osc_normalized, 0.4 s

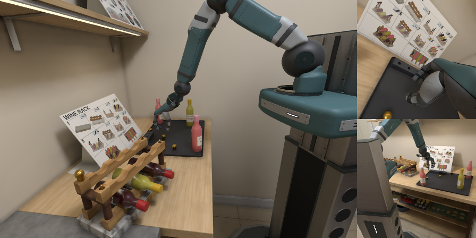R 504 -315 119, 0 0 -100, 80 -60 -1, 37, tips 15 20 124, 21 73 126, 4 73 125. Base. Camera 544 527 462, -14 -93 -34, -99 16 -4

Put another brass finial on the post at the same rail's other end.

[-0.028, -0.465, -0.172, 0.000, 0.002, -0.167, 0.23, 0.000, 0.000, 0.000, 0.000, 0.000, 0.000, 0.000, 0.000, 0.000, 0.000, 0.000, 0.000]
